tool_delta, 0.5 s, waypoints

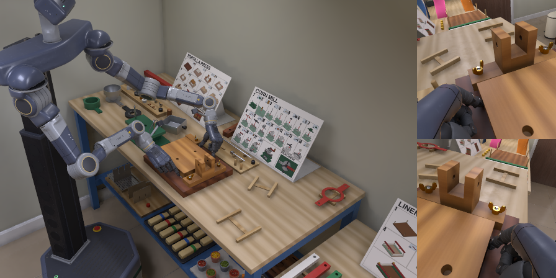R -151 1127 1495, 36 90 26, 59 -1 -81, 64, tips 12 -9 122, 16 97 126, 6 43 75, -10 40 66, -22 39 60. L 1 1127 1611, -35 89 -28, -61 1 79, 69, tips 15 10 122, 15 -105 124, 7 -43 74, -10 -40 66, -21 -39 60. Base. Camera 1172, 1 54 84, 100 -1 0

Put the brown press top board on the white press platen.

R496500496501502498497t507501500i504494502m500500500r500500501l501499500 L494498497499501501497t502499500i504500500m500500500r500500499l500499499 B500500500
